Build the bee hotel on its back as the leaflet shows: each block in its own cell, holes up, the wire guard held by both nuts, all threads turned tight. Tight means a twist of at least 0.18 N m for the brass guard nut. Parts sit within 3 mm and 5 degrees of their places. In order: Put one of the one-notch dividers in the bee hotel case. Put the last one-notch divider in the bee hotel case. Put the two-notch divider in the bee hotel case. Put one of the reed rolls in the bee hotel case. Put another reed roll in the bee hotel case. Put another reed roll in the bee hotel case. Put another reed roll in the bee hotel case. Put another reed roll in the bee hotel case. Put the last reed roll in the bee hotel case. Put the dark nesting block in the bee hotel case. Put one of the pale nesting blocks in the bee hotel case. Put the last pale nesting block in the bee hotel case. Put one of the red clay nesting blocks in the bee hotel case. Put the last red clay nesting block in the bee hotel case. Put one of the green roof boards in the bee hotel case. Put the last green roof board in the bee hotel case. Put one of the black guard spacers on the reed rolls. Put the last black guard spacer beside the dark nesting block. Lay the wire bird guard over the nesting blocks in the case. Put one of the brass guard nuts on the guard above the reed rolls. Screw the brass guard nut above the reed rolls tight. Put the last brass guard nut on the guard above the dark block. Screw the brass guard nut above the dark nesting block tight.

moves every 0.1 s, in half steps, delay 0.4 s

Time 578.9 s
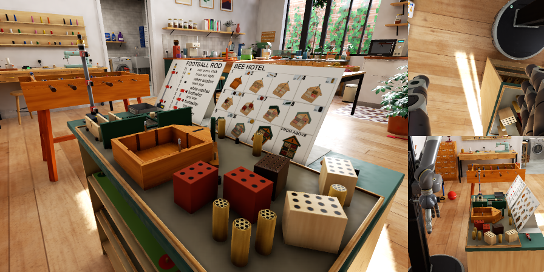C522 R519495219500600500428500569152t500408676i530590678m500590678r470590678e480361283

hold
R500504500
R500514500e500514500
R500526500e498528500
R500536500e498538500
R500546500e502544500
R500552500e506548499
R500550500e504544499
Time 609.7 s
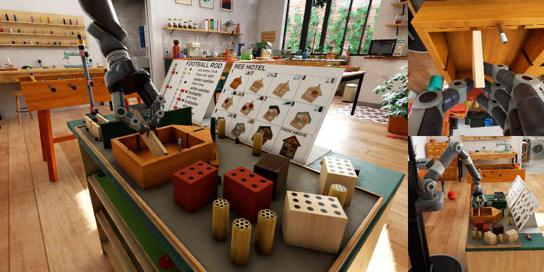C522 R463547389541582460579490561006t500485676i530512678m500514679r470512677e431411357

R496510503
R495508505
R497504505
hold
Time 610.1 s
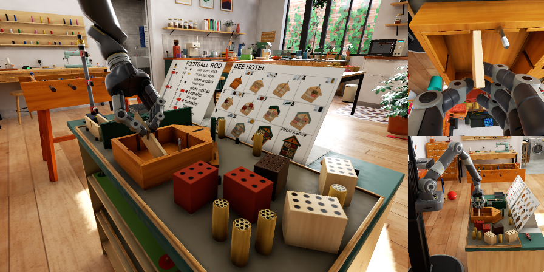C522 R463549389541582460579490561006t500485676i530512678m500514679r470512677e431413358

R500500500t500501500m500499500
Rt500499500i500501500m500501500r500501500
Rt500497500i500503500m500502500r500503500
Rt500496500i500504500m500504500r500504500
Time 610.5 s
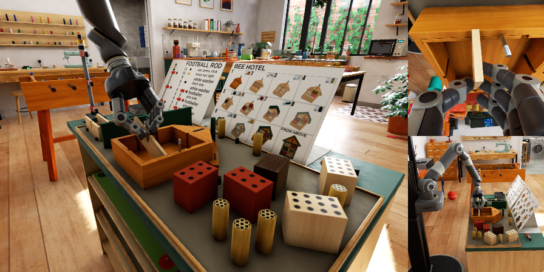C522 R462551389541582460579490561006t500485676i530512678m500514679r470512677e430414359

Rt500495500i500505500m500505500r500505500
Ri500504500
Rm500501500
Rr500501501
hold
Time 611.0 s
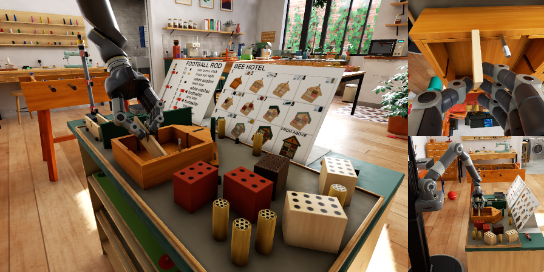C522 R462551389541582460579490561010t500483676i530515678m500516679r470514677e430414359

Rt500500499m500500499
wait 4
R500500500503500504500t500497500i500502500m500502500r500503500
R500498500507500507500
R502498498514500510500t500498500i500502500
R503498495518498513500
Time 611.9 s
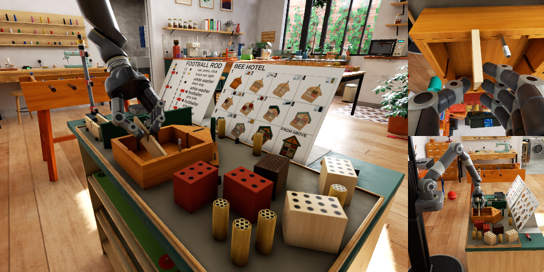C522 R462551389541582460579490561016t500479676i530519678m500519678r470518678e430414359

R503498495521498515500
R503498495523498517500
R503498495523498519500
R503496495523498519500
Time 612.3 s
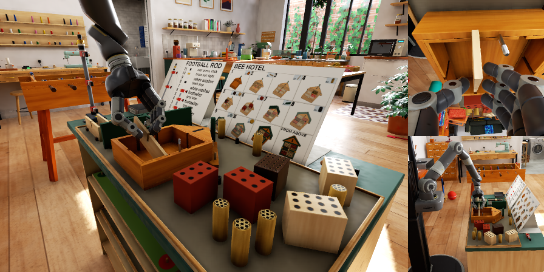C522 R462551390537586465579491560020t500477676i530520678m500520678r470521678e433411356

R505498495523498519500
R503500495523496519500
R503500495523496519500
R503498495523498519500
